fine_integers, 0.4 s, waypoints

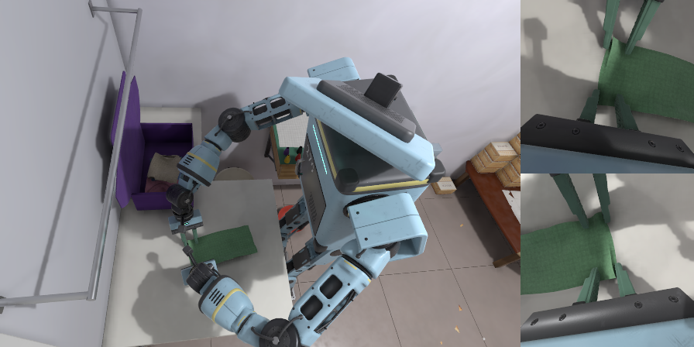R 476 53 16, -13 43 -89, 97 23 -3, 29. L 451 150 16, 8 -44 -89, -97 -24 3, 29. Base. Camera 419 498 1139, -18 -54 -82, -98 12 13
47614,5324,1633,-16992,-21391,-3729,2870,45140,15021,1586,22037,-17078,4993,2863,0,0,0

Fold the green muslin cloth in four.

47268,5195,1443,-17040,-21433,-3682,2166,44700,14948,1298,22075,-17116,4922,2154,6,-5,1
